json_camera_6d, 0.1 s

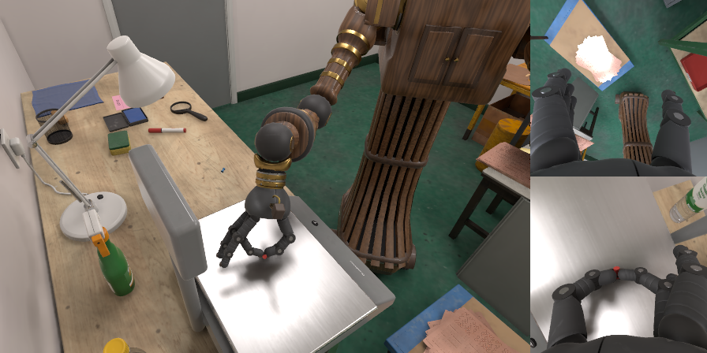R -5 163 682, -10 99 13, -96 -6 -29, 2, tips 0 -12 129, 23 82 143, 0 7 131, -23 82 143. L 629 219 656, -1 74 67, -97 -16 16, 126, tips 0 76 145, 23 -74 147, 0 -74 147, -23 -74 147. Camera 708, 1 -74 -67
{"right": {"position": [-0.005, 0.163, 0.682], "rotation": [0.274, 0.150, -0.950, -0.956, -0.062, -0.285], "gripper": 0.002, "thumb": [0.000, -0.012, 0.129], "index": [0.023, 0.082, 0.143], "middle": [0.000, 0.007, 0.131], "ring": [-0.023, 0.082, 0.143]}, "left": {"position": [0.629, 0.219, 0.656], "rotation": [-0.227, 0.650, -0.725, -0.974, -0.160, 0.161], "gripper": 0.126, "thumb": [0.000, 0.076, 0.145], "index": [0.023, -0.074, 0.147], "middle": [0.000, -0.074, 0.147], "ring": [-0.023, -0.074, 0.147]}}

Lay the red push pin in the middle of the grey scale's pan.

{"right": {"position": [-0.004, 0.169, 0.682], "rotation": [0.294, 0.137, -0.946, -0.950, -0.065, -0.305], "gripper": 0.000, "thumb": [0.000, -0.009, 0.127], "index": [0.023, 0.082, 0.143], "middle": [0.000, 0.003, 0.128], "ring": [-0.023, 0.082, 0.143]}, "left": {"position": [0.629, 0.219, 0.656], "rotation": [-0.227, 0.650, -0.726, -0.974, -0.160, 0.161], "gripper": 0.126, "thumb": [0.000, 0.076, 0.145], "index": [0.023, -0.074, 0.147], "middle": [0.000, -0.074, 0.147], "ring": [-0.023, -0.074, 0.147]}}
